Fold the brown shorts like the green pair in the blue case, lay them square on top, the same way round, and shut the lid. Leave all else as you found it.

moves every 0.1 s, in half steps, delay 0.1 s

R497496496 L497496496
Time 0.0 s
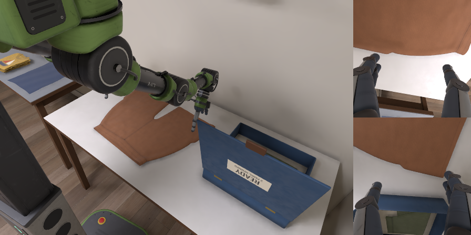C542 R530704468500600500546500589126t500425646i512574647m488574647e494618415 L408704532500600500454500411126t500575645i512426647m488426647e385617473

R504494497502504498500
R514488499504510497500
R518488498503512495500 L499498494
hold
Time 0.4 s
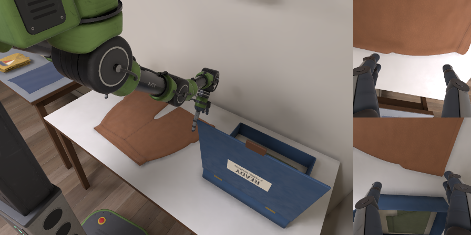C542 R532703468501600501549499587126t500425646i512574647m488574647e494618414 L408704532500600500454500411126t500575645i512426647m488426647e385616473

hold
hold
R499496496
hold
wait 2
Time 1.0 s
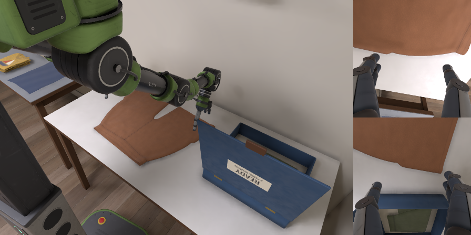C542 R533703468502600501551498586126t500425646i512574647m488574647e495618414 L408704532500600500454500411126t500575645i512426647m488426647e385616473

R499496496
R508492498504506497500
R521486502507512492500
R534480505508520490500
R542474508510526488500
R548470506509530486500
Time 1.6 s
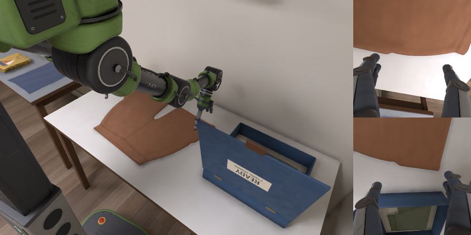C542 R536701469506600504556494582126t500425646i512574647m488574647e496619413 L408704532500600500454500411126t500575645i512426647m488426647e385616473

R553466507511532485500
R558464504511534483500
R560460504513538483500
R562458501513540483500
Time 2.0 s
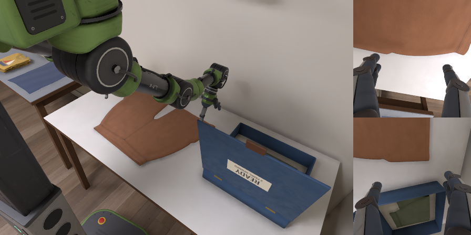C542 R546695471516598508570483569126t500425646i512574647m488574647e498619411 L408704532500600500454500411126t500575645i512426647m488426647e385616473

R563456499513540485500
R563456497511540485500
R561454498512540487500
R558456494512540487500
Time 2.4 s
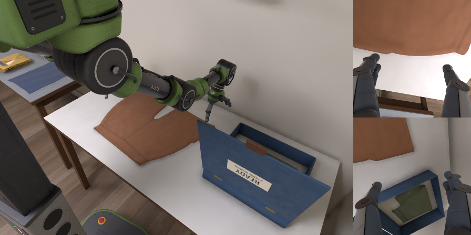C542 R555690471525596509581474553126t500425646i512574647m488574647e501619409 L408704532500600500454500411126t500575645i512426647m488426647e385616473

R554456493512538489500
R551458489512536489500
R545460491511532492500
R539464490509528492500
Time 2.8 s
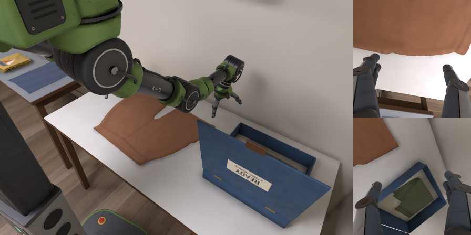C542 R564683470532594509588467534126t500425646i512574647m488574647e503619407 L408704532500600500454500411126t500575645i512426647m488426647e385616473

R532470489507524494500
R521478492505518495500
R511486496504510497500
hold
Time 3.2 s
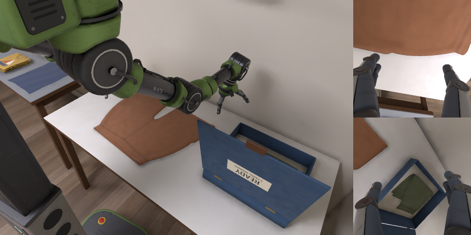C542 R570679469536593508590463521126t500425646i512574647m488574647e505619406 L408704532500600500454500411126t500575645i512426647m488426647e385616473

hold
hold
R497498496
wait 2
L484500501504494499500
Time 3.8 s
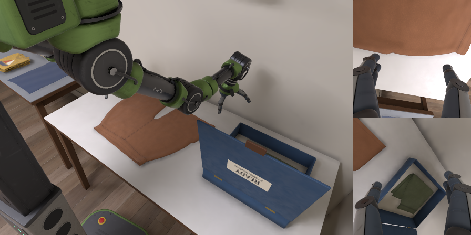C542 R570679469537593508590462520126t500425646i512574647m488574647e505619406 L408704532500600500454500411126t500575645i512426647m488426647e385616473

L471502506506486499500
L459506511508480500500
L452506516508476500500
L448508517511474502500
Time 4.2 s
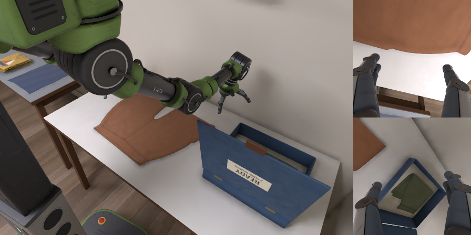C542 R570679469537593508590462520126t500425646i512574647m488574647e505619405 L404705534500600503462503408126t500575645i512426647m488426647e382619471

L442508516511470502500
R498498498 L440508517511468502500
L436508515511468502500
L433508514511466502500
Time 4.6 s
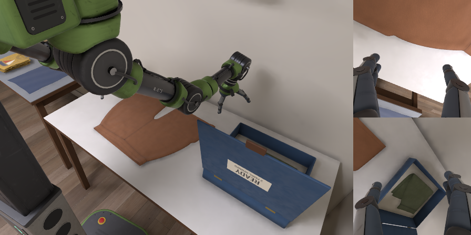C542 R570679469537593508590462520126t500425646i512574647m488574647e505619406 L395706537498600508478508403126t500575645i512426647m488426647e376622470

L429508513511464502500
L424508510511462502500
L422508510511460502500
L420508507511458502500
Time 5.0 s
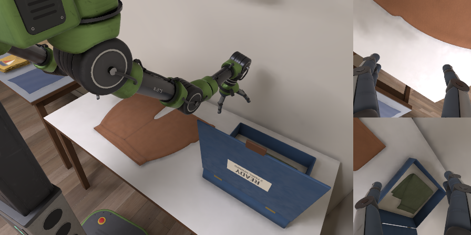C542 R570679469537593508590462520126t500425646i512574647m488574647e505619406 L384708540495599513497513401126t500575645i512426647m488426647e370626468

L419506503511458502500
L416506499511456502500
L413506496511456502500
L411504494511454502500
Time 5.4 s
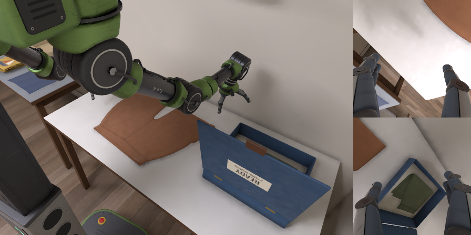C542 R570679469537593508590462520126t500425646i512574647m488574647e505619406 L371709541490598517520518404126t500575645i512426647m488426647e363630464

L410504490511452502500
L411502486509452502500
L410502482509450502500
L412502478508450500500
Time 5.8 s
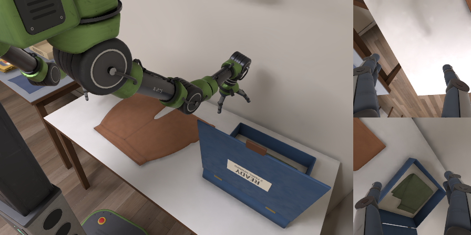C542 R570679469537593508590462520126t500425646i512574647m488574647e505618406 L355710539484597518547524415126t500575645i512426647m488426647e357634459

L411500474508448500500
L412498469508448500500
L413498465506448501500
L414496461506448499500
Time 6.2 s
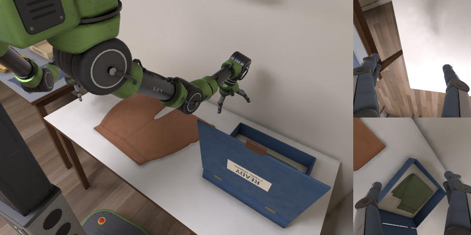C542 R570679469537593508590462520126t500425646i512574647m488574647e505618406 L341710535479596517569527432126t500575645i512426647m488426647e352638453

L417496456506448499500
L421496453506448499500
L424494450506446499500
L426494448505446497500
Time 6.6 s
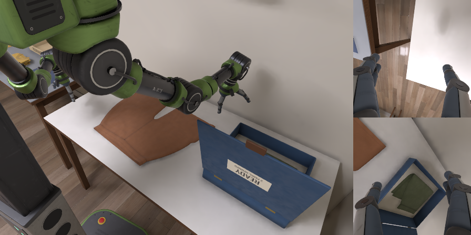C542 R570678469537593508590462520126t500425646i512574647m488574647e505618406 L329709528476596513585528455126t500575645i512426647m488426647e348642445

L429492445505446497500
L433490442505448497500
L439490441503448495500
L443488440503448495500
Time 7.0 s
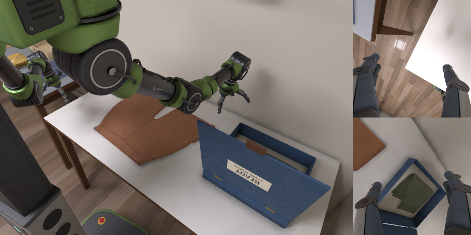C542 R570678469537593508590462520126t500425646i512574647m488574647e505618406 L319708520475596509594527479126t500575645i512426647m488426647e345645437

L447488440503448495500
L450486437503450495500
L454484436505450493500
L460484435505452493500
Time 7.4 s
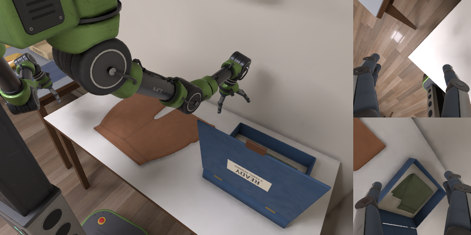C542 R570679469537593508590462520126t500425646i512574647m488574647e505618406 L310706510476597504597523509126t500575645i512426647m488426647e345647430

L464484436504452491500
L467484439502454491500
L471482439502454491500
L476482442502456491500
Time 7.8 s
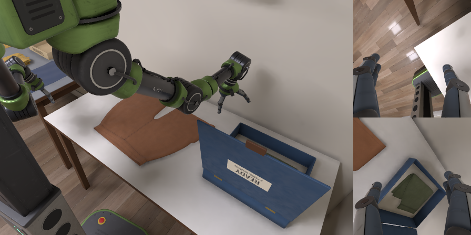C542 R570678469537593508590462520126t500425646i512574647m488574647e505618406 L306704502480598500593519531126t500575645i512426647m488426647e346649422

L478482441504456491500
L482480444504458491500
L485480446504460491500
L487480448502462491500
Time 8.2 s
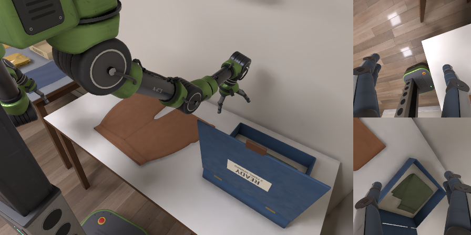C542 R570678469537593508590462520126t500425646i512574647m488574647e505618406 L303701492486599498583513554126t500575645i512426647m488426647e348650416

L489480449504464491500
L492480453504464491500
L495480456504466489500
L495480458502468489500
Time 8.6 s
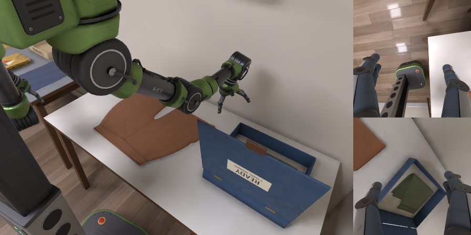C542 R570679469537593508590462520126t500425646i512574647m488574647e505618406 L302698486491600498573508567126t500575645i512426647m488426647e351651411

L496480460502470491500
L499480464502472491500
L501482465504474491500
L502482469504476491500
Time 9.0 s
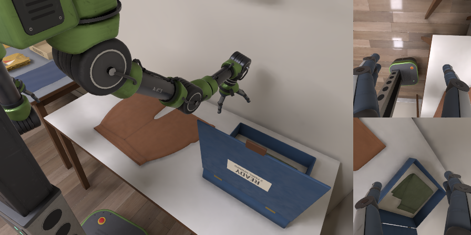C542 R570679469537593508590462520126t500425646i512574647m488574647e505618406 L301695479497600499561503579126t500575645i512426647m488426647e354651408

L502484471503478493500
L500488480
L500492488502492498500
hold
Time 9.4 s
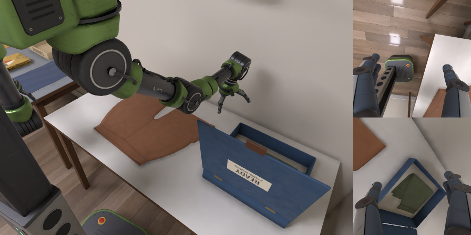C542 R570679469537593508590462520126t500425646i512574647m488574647e505618406 L302693477499600500555501584126t500575645i512426647m488426647e356651406

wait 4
L497500496
hold
hold
hold
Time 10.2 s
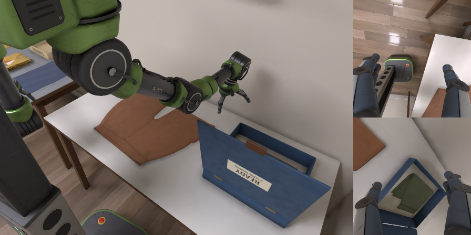C542 R570679469537593508590462520126t500425646i512574647m488574647e505618406 L302693476500600500554500584126t500575645i512426647m488426647e356651406

R498500500502502500500t500504500i500496500m500496500 L509500506500504500500t500496500i500504500m500504500
R495504503t500512500i500488500m500488500 L521502514500508500500t500488500i500512500m500512500
R493506506504504501500 L532504524500512500500t500488500i500512500m500512500
R491508506504506501500t500511499i500490499m500490499 L539504529500514500500t500489500i500511500m500511500
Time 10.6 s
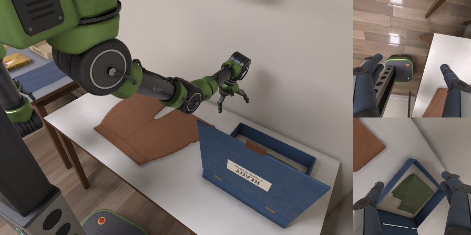C542 R569679470537593509591462519111t500435646i512563647m488563647e505618406 L304694478500600500557500582111t500565646i512437647m488437647e356651406

R491508506504508501500t500511499i500489499m500490499 L543504530500516500500t500489500i500511500m500511500
R491508508504508501500t500511500i500489500m500489500 L547504531502518500500t500489500i500511500m500511500
R491508508504508501500t500512500i500488500m500488500 L552504532502520498500t500489500i500511500m500511500
R489510508507508503500t500513500i500487500m500487500 L556506533502520498500t500489500i500511500m500511500
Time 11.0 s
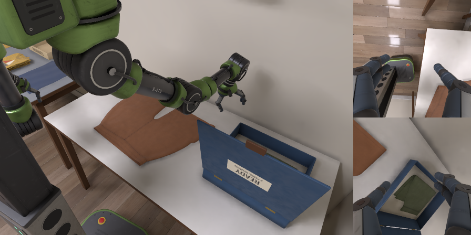C542 R568681471536593509592462514081t500450645i512549647m488549647e504619406 L312695484500600500565500576083t500550646i512451647m488451647e356651406

R489510508507508503500t500503500i500497500m500497500 L560506532500520498500t500499500i500500499m500500499
R488512509507510503500t500512499i500491500m500491500 L564506532500522500500t500494500i500505500m500505500
R488512511505510503500t500502500i500498500m500498500 L568506531500522500500t500497500i500503500m500503500
R488512511505510503500t500511499i500491499m500491499 L572506532502524500500i500505500m500505500
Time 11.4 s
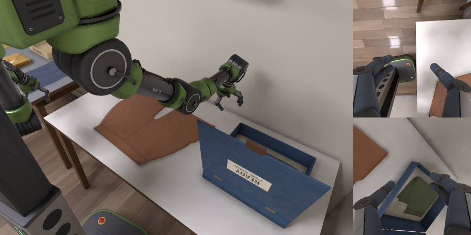C542 R566683473535593510593464508065t500459645i512541647m488542647e504619406 L322696489500600500574501568072t500545646i512456647m488456647e356651406

R488512511507510503500t500499500i500499500m500499500 L576506529502524500500t500498500i500502500m500502500
R486512511507512503500 L579506528502526498500t500488498i500509499m500509499
R486512509507512503500 L583506526500526498500t500498500i500502500m500502500
R486512511507512503500 L585506523500528498500t500494499i500506500m500506500
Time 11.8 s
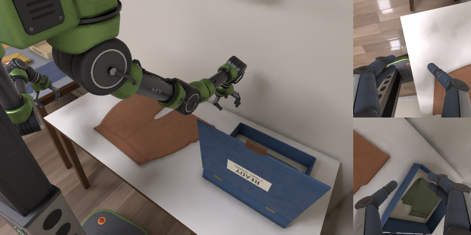C542 R565685475535593511594465502064t500459645i512540647m488540647e503620406 L333697493500600500581500558060t500538645i512461646m488461646e356651406

R484512512505512503500i500501500 L588508520500528500500t500504500i500498500m500498500
R484514512507514505500 L591508516502528500500t500503500i500498500m500498500
R484514512507514505500 L595508513502528500500
R484514512507514505500 L596508509500528498500
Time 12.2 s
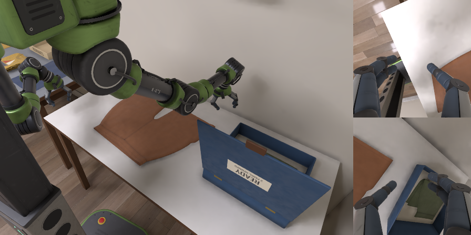C542 R563687477534593512594467494065t500458645i512541646m488540647e502620406 L347698496499600500589500545064t500541645i512460646m488460646e357651406

R482512512507514505500 L597508504500528498500
R482512510505514505500 L598508502500530498500
R482514510506514507500 L600508498500530498500
R482514510506514507500 L601508493500530498500
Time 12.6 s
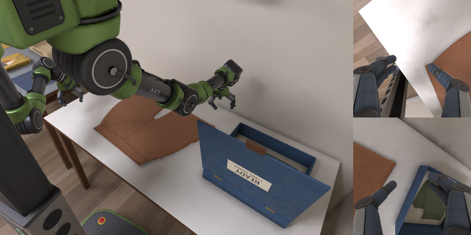C542 R560689479532594512594470486065t500458645i512541646m488540647e501621406 L363699497500600500595500531065t500542645i512459646m488459646e357651406

R482514512508516507500 L601508487502530498500
R480514512508516507500 L601508483502530498500
R480514510506516507500 L599508477502530500500
R480514510506516507500 L599508473500530500500
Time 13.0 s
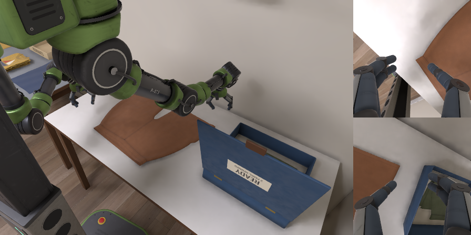C542 R557692482530595513594474477065t500458645i512541646m488540647e501621406 L379701495500600500599500515065t500542645i512459646m488459646e357651406

R480512510506516507500 L598508469500530500500
R480514510506516507500 L597508467500530498500
R479512508506516507500 L596508462500530498500
R479512508506516507500 L593508458500530498500
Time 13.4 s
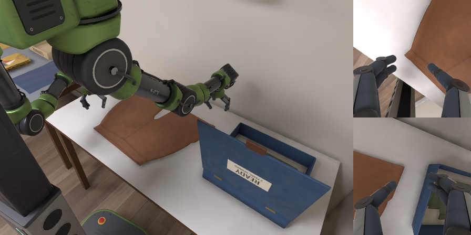C542 R554695484527595513592478468065t500458645i512541646m488540647e500622406 L394702490499600500600501499065t500542645i512459646m488459646e357651406

R479512508506516507500 L591508455500530498500
R480512510506516507500 L588508451500530498500
R480512510504516507500 L583508448500530498500
R479510508504516509500 L580508444500530498500
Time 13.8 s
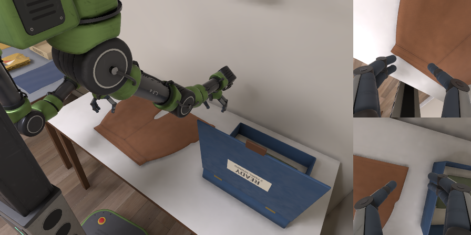C542 R551697485524596513589483459065t500458645i512541646m488540647e499623406 L410704482500600500598500480065t500542645i512459646m488459646e357651406

R481510508504514509500 L576508443500528498500
R479510508504514509500 L573508440500528498500
R481510508504514507500 L569508439500526500500
R479510508504516507500 L567508437500526500500
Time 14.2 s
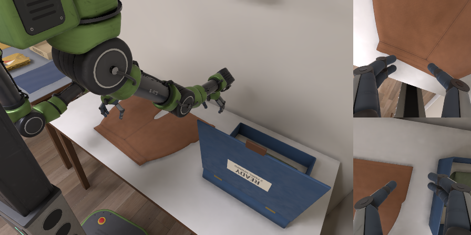C542 R549699487521597513587488452065t500458645i512541646m488540647e498623406 L420705474500600500595500467065t500542645i512459646m488459646e357651406

R481510506504514507500 L562506436500526500500
R480510504504514507500 L558506437500526498500
R483508506504514507500 L554506436500524498500
R482508504504514507500 L550506436498524498500
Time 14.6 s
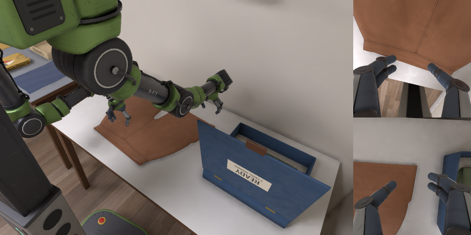C542 R546701488518598513583492445065t500458645i512541646m488540647e497623406 L430706464500600500589501455065t500542645i512459646m488459646e358651406

R483506506504512507500 L544506438498522498500
R482508504504512507500 L540506438500522500500
R485506505502512508500 L537506441500520500500
R484506503502512508500 L535506442500520500500
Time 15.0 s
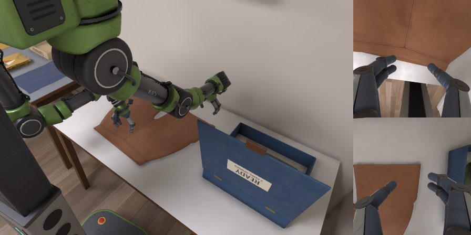C542 R544702489515598513580496440065t500458645i512541646m488540647e497624406 L437707455499600500583501444065t500542645i512459646m488459646e358651406

R485504505501510506500 L531504444500518498500
R486504503503510505500 L528504447500516498500
R486504503501508506500 L524504450500516498500
R488504502503508505500 L519504455500514500500
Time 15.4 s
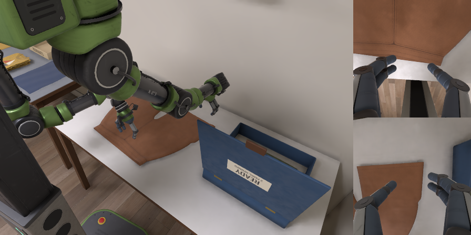C542 R542703490511598513576500435065t500458645i512541646m488540647e496624406 L442708446500600500577500436065t500542645i512459646m488459646e358651406

L514502469
R494500499500504502500 L507500482
R496498499
hold
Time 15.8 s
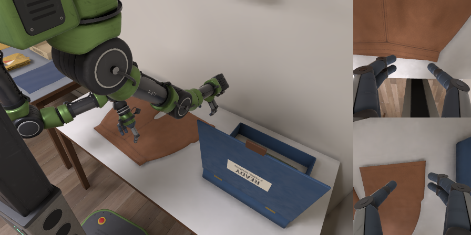C542 R541704490510599514575501433065t500458645i512541646m488540647e496624406 L444709443499600500575501434065t500542645i512459646m488459646e358651406

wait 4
R497496496
L498498500
R495496497
hold
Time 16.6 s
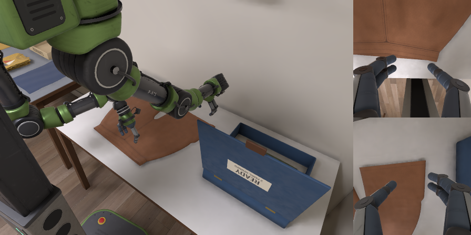C542 R541704490510599514574501433065t500458645i512541646m488540647e496625406 L444709443500600500575500434065t500542645i512459646m488459646e358651406

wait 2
L498500498
R497498496
R499498494 L499500494 B501501500
R500496492 B502502500
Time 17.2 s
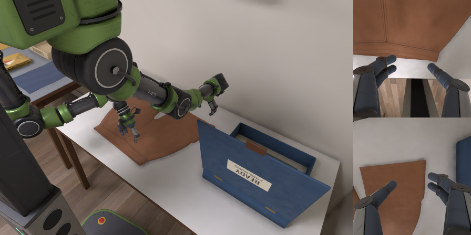C542 R541704490510599514575501433065t500458645i512541646m488540647e496625406 L444709443500600500575501434065t500542645i512459646m488459646e358651406

R500498490 L500498490 B503502500
R500498490 L500498490 B503503500
R501498485 L501498485 B504503500
R503498483 L501500484 B505504500
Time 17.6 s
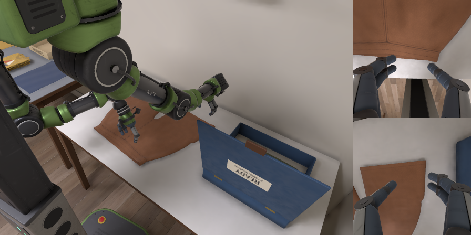C542 R541704491510599514575501433065t500458645i512541646m488540647e495626406 L444709443500600500575501434065t500542645i512459646m488459646e357651408

R502496479 L502500479 B506505500
R504498479 L504500479 B506506500
R503498477 L503500477 B507506500
R503498473 L503498475 B508506500
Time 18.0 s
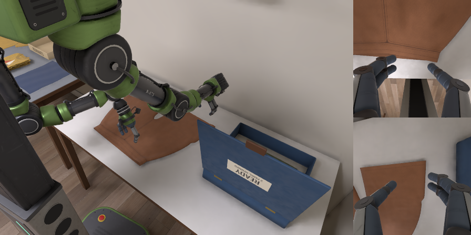C542 R541703491510599514575501433065t500458645i512541646m488540647e494628407 L443709443499600500575501434065t500542645i512459646m488459646e356651411

R504498471 L504498473 B508507500
R504498471 L506498470 B509507500
R505498466 L506498468 B509508500
R507496466 L507500466 B510508500
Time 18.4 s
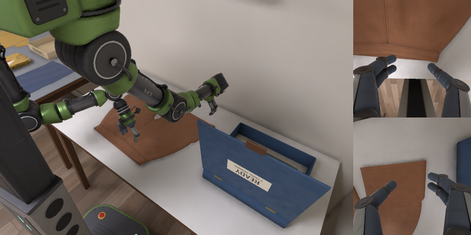C542 R541703491510598514574501433065t500458645i512541646m488540647e492631408 L443709444499600500575501434065t500542645i512459646m488459646e354651415

R507498464 L507500464 B510509500
R504498462 L506500462 B511509501
R506498462 L506498460 B511509501
R508498460 L508498460 B512510500
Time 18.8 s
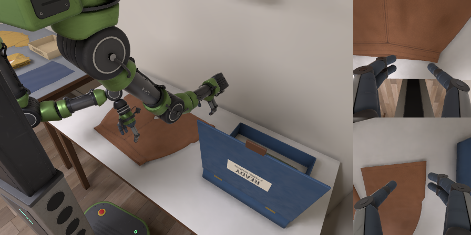C542 R540703492510599514575501433065t500458645i512541646m488540647e489634410 L443709444499600500575501434065t500542645i512459646m488459646e351651420

R509498457 L509498457 B512510500
R509498457 L509500457 B513511500
R507500456 L507500456 B513511500
R509498455 L509500455 B513511500
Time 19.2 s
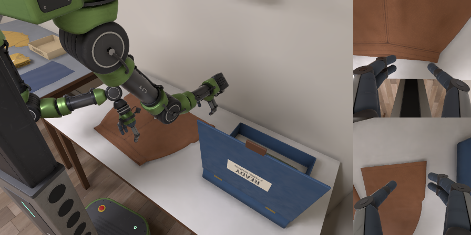C542 R541703492510598514575501433065t500458645i512541646m488540647e486636413 L444709444499600500575501434065t500542645i512459646m488459646e349651427

R507498454 L509498453 B513511500
R508498451 L511498453 B514511500
R510498451 L509498453 B514511500
R511498453 L509500453 B514511500
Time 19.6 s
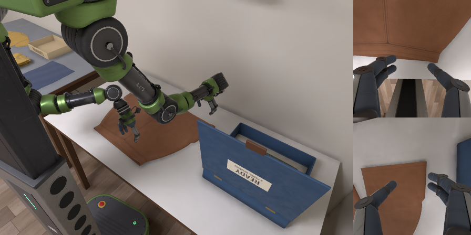C542 R541703492510598514575501433065t500458645i512541646m488540647e483639415 L444709444499600500575501434065t500542645i512459646m488459646e347651434

R511498453 L511500453 B513512500
R509498453 L510498451 B513512500
R508498451 L510498451 B514511500
R508496451 L508498451 B514511500
